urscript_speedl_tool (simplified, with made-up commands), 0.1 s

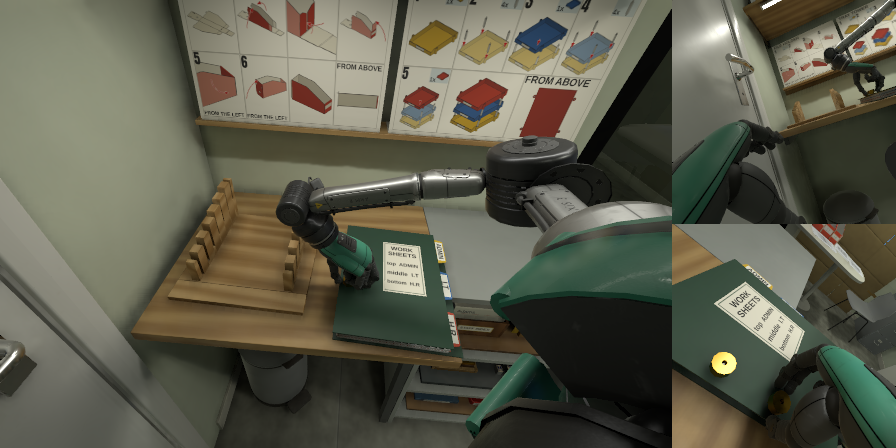R 53 489 403, 0 100 0, 99 0 -10, 31, tips 15 23 124, 24 70 125, 7 70 125, -10 41 66, -21 39 59. L -270 574 -64, 27 59 76, 18 75 -64, 96, tips 15 12 123, 21 -106 124, 4 -106 125, -13 -107 122, -28 -104 102. Base. Head -38 36. Camera 1353, 3 64 77, 100 -5 0

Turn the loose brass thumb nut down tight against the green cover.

right: speedl(in_tool([0.004, -0.001, 0.001, 0.04, 0.01, -2.07]), a=5)
right: rq_move(172)
right: set_thumb([0.000, 0.000, 0.000])
right: set_index([0.000, 0.000, 0.000])
right: set_middle([0.000, 0.000, 0.000])
right: set_ring([0.000, 0.000, 0.000])
right: set_little([0.000, 0.000, 0.000])
left: speedl(in_tool([0.000, 0.000, 0.000, 0.00, 0.00, 0.00]), a=5)
left: rq_move(0)
left: set_thumb([0.000, 0.000, 0.000])
left: set_index([0.000, 0.000, 0.000])
left: set_middle([0.000, 0.000, 0.000])
left: set_ring([0.000, 0.000, 0.000])
left: set_little([0.000, 0.000, 0.000])
set_base([0.000, 0.000, 0.00])
set_head([0.00, 0.00])
